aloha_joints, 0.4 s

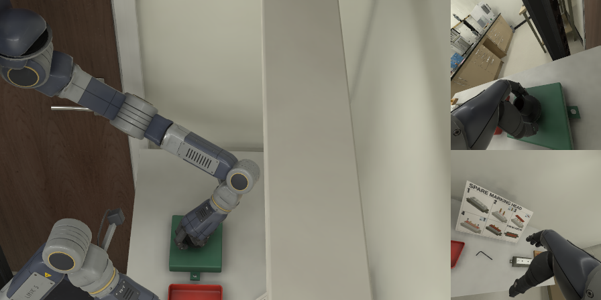R joints 17 64 -28 93 24 -112 22, 567 -175 401, 0 0 -100, 100 0 0, 96, tips 15 -12 123, 21 106 124, 4 106 125, -13 107 122, -28 104 102. L joints 27 48 -47 42 63 -102 -125, 485 213 52, 0 0 -100, 62 79 0, 59, tips 16 -10 124, 24 -84 125, 6 -84 125, -10 -43 56, -22 -42 51. Torso joints 735. Base. Camera 918 -650 1664, -24 56 -79, 91 42 2
[0.465, 0.835, -0.815, 0.728, 1.102, -1.779, -2.177, 0.61, 0.016, -0.010, 0.124, 0.024, -0.084, 0.125, 0.006, -0.084, 0.125, -0.010, -0.043, 0.056, -0.022, -0.042, 0.051, 0.303, 1.117, -0.485, 1.623, 0.417, -1.952, 0.378, 1.00, 0.015, -0.012, 0.123, 0.021, 0.106, 0.124, 0.004, 0.106, 0.125, -0.013, 0.107, 0.122, -0.028, 0.104, 0.102, 0.735, 0.000, 0.000, 0.000]

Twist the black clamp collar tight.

[0.698, 0.518, -0.671, 1.168, 0.950, -1.527, -1.488, 0.65, 0.015, -0.008, 0.124, 0.024, -0.085, 0.125, 0.006, -0.085, 0.125, -0.010, -0.041, 0.062, -0.021, -0.039, 0.058, 0.304, 1.117, -0.484, 1.623, 0.417, -1.952, 0.377, 1.00, 0.015, -0.012, 0.123, 0.021, 0.106, 0.124, 0.004, 0.106, 0.125, -0.013, 0.107, 0.122, -0.028, 0.104, 0.102, 0.735, 0.000, 0.000, 0.000]
